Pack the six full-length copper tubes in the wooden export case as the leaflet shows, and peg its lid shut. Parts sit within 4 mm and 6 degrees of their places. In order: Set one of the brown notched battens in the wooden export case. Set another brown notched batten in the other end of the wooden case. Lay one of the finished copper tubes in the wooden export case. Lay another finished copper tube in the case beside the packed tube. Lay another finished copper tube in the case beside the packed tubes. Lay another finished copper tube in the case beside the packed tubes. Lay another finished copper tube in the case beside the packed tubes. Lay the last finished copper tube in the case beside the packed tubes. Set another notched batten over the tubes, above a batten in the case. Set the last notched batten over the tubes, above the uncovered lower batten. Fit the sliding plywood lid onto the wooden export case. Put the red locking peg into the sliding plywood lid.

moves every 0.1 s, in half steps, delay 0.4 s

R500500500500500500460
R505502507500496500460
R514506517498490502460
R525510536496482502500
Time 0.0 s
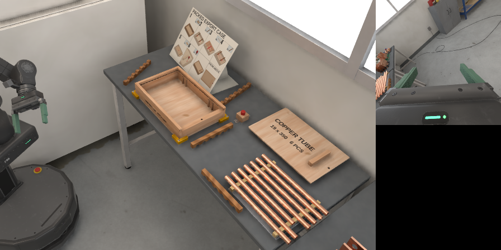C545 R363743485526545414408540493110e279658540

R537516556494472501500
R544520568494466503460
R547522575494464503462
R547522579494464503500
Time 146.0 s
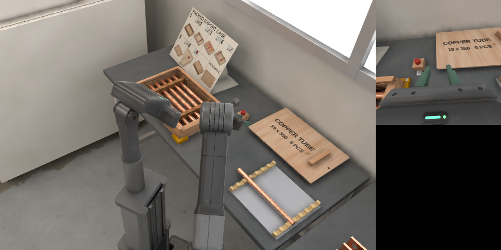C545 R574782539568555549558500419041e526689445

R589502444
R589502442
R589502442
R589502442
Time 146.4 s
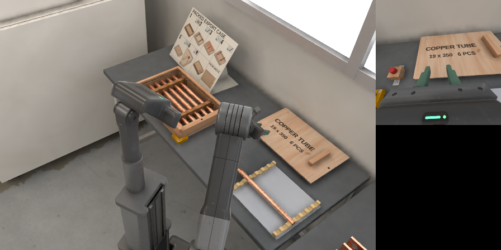C545 R596783526568556548557500418041e541684437

R591502443
R588504443
R586504444
R583502447500500503500
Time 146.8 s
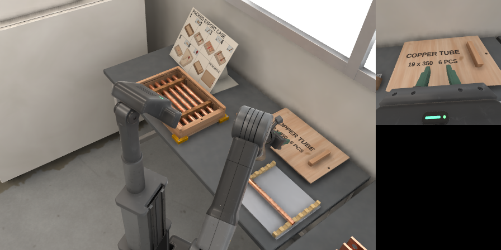C545 R613783515568556548557500418041e551683432

R574500452
R553500464
R533500478
R515500490
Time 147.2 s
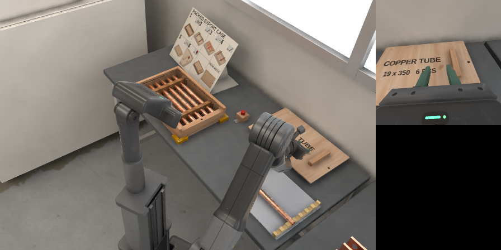C545 R634785502568556547557500418041e565683421

hold
hold
hold
hold
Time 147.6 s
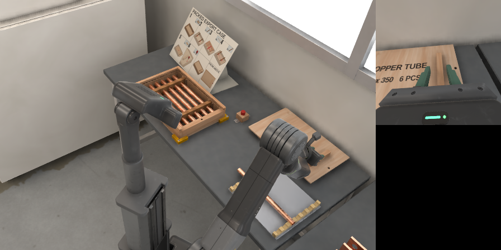C545 R643785497567557547557500418041e570683418

hold
R497498500
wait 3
R507508502502502499500
R515520506500502497500
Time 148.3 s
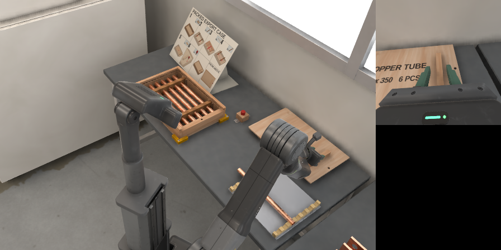C545 R642785497567557547557500418041e570683418

R519528510
R519528510
R518530509
R518528509
R514524507
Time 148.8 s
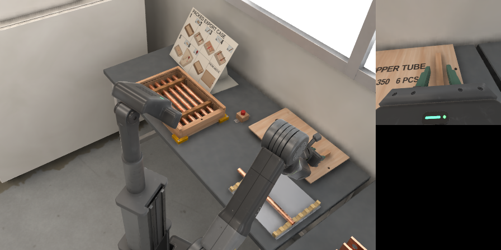C545 R645788498568556547557500418041e572685419

R508516506
R503510503
hold
hold
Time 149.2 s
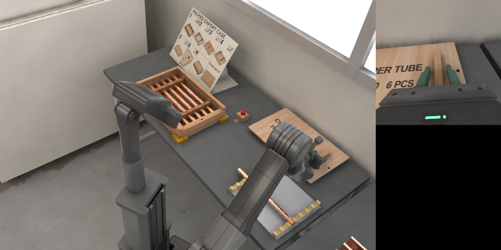C545 R649794500569556547556500417041e577691423

R499498498500500500460
hold
hold
hold
hold
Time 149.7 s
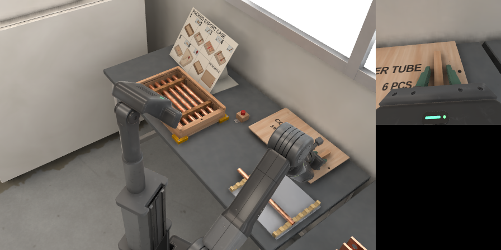C545 R650796501569556547557500417041e578693424

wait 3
R497484497
R491468495
R460458486
R429458473504500502500
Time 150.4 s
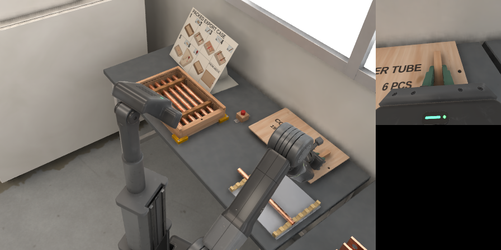C545 R650796501569556547557500418020e578693424

R412464466
R407476466
R405484467
R405484467
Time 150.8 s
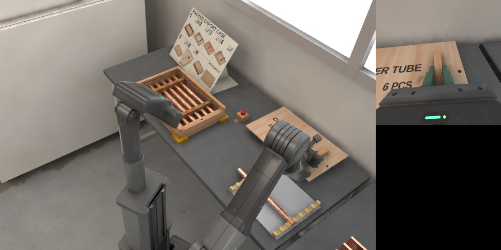C545 R642790498569556547557499418020e571686421

R405484464504500502500
R405484464504498502500
R405484464
R405486464
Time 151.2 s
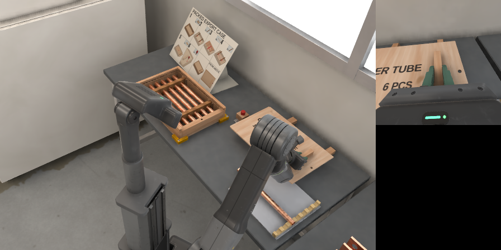C545 R624786492569556547557499418020e563679418

R405488464
R407492466
R411502468503498503500
R419512474
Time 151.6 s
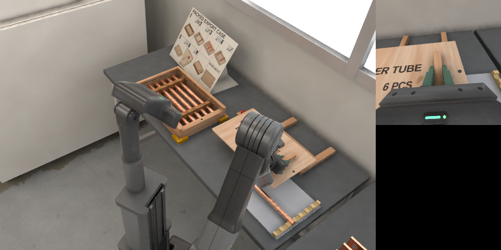C545 R601782483568555548557500418020e548670412

R441518494
R463518518
R478510526
R482500522
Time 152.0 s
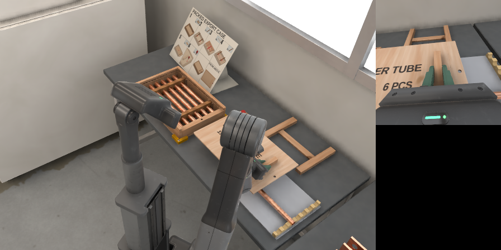C545 R581783477567556548558501418020e538667411

R489496512
R497496503504500502500
hold
hold
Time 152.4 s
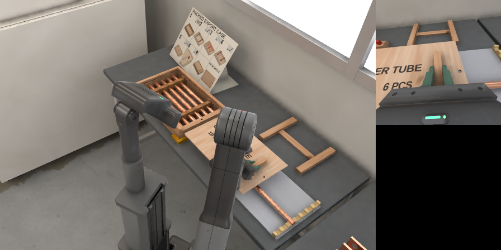C545 R576786481567556548558500418020e536669416

hold
hold
hold
R502496499
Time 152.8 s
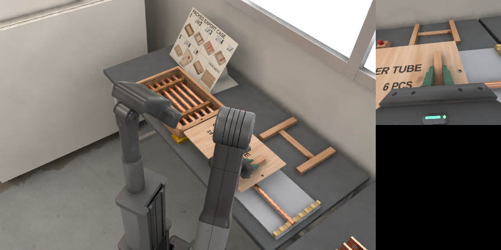C545 R575786482567556548558501418020e535670417

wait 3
R497498500
R494498502
R492496506
R492496506
R492498506
R492498506
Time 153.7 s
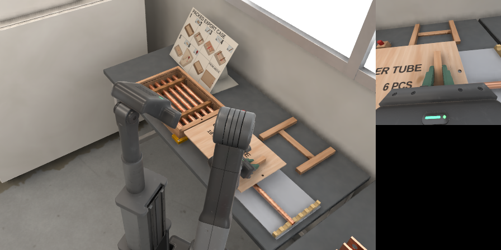C545 R575786482567556548558501418020e535670417

R492496506
R492496506
R494498508
R494498508
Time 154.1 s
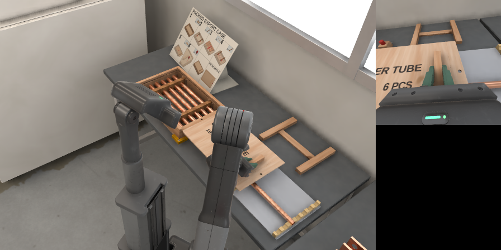C545 R574786484567556548558501418020e534670418

R494496505
R497496500504500502500
hold
hold
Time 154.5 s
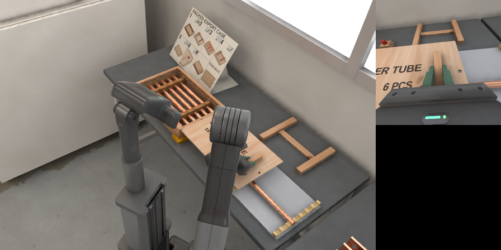C545 R572786486567556548558501418020e532671419

R490498513
R477498529
R460496552
R450496568
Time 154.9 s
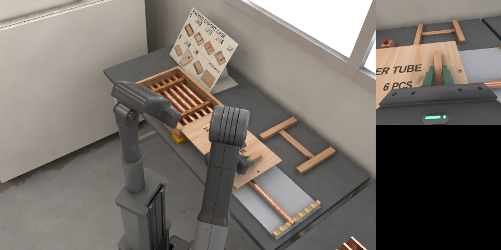C545 R571786487567556549558501418020e532671419

R445498577
R443496578
R442496577
R443496576
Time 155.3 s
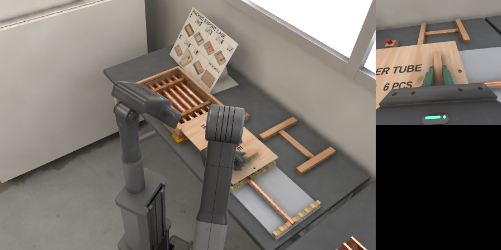C545 R567786493567556548557501418020e528672423

R443496576
R445496577
R443498578501498502500
R443498576
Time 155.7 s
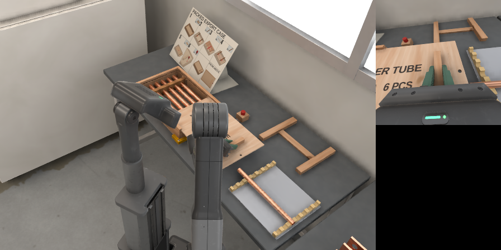C545 R555786510568556548557501418020e519678432

R443498576
R443496576
R442496577
R443496576
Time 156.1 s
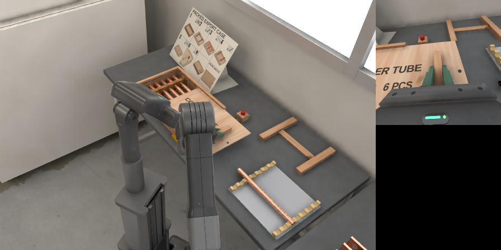C545 R542786528567556548558501418020e510685440

R448498572
R453496565
R464496548
R477496529
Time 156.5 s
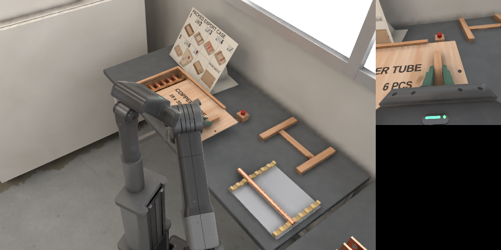C545 R530786545567556548558500418020e502695448

R488496517
R490496513
R492496509
R492498506500500500514
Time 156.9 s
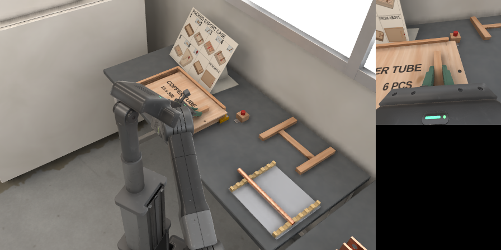C545 R520787559567556548558500418020e496705455

R495496504
hold
hold
hold
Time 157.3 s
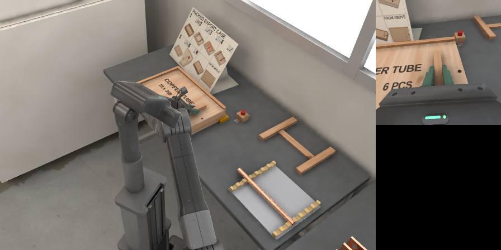C545 R518787563567556548558501419020e494708457

hold
hold
R500484497
R503470497
R517454499500498500500
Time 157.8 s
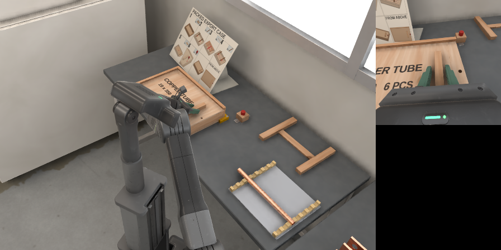C545 R517786563567556548558500419034e494709457

R537448498500494500503
R566460498500490500500
R587478498500488500500
R597494500500488500500
R595504499502488499500
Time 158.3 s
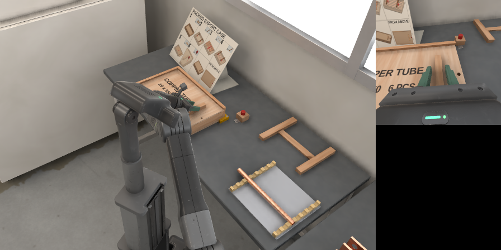C545 R518781564567556548559500419034e495706456

R595508499502486499500
R595510499500486500500
R595512499500486500500
R592518499500486500500
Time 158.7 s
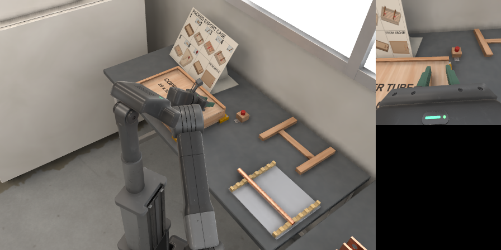C545 R535776564563556554565500424037e506699453

R584526498500488500500
R570528499501490502500
R543528498
R522522498502498499500
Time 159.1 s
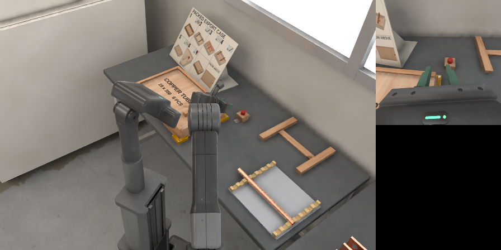C545 R556778564557556560572500431037e519697452

R506512498
hold
hold
hold
